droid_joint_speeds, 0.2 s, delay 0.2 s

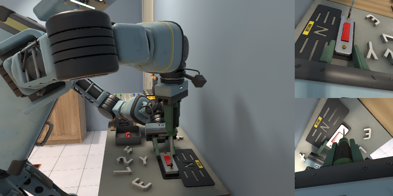R joints -34 116 68 117 -79 86 -85, 446 -319 160, 1 1 -100, -70 -71 -2, 29. L joints 74 -1 -60 79 -103 54 -45, 458 -214 20, -10 -86 -50, -99 11 -1, 42. Torso joints 378. Base. Camera 235 -927 381, 22 95 -22, 97 -23 -1

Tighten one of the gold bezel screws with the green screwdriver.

[-0.02, -0.01, 0.02, 0.01, 0.01, 0.02, 1.96, 1.00, 0.00, 0.00, 0.00, 0.00, 0.00, 0.00, 0.00, 0.73, 0.000, 0.000, 0.000, 0.00]
